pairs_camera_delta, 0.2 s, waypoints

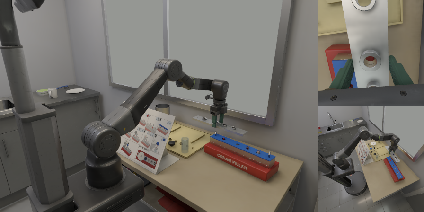R 348 104 1301, 2 95 32, 74 -23 64, 58. Base. Camera 665, -2 -95 -32

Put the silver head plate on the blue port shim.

position x=+24 y=+2 z=-50 rotation rx=-0.1 ry=+0.9 rz=+0.0 grip=-10 | base forward=+0 left=+0 turn_left=+0.0
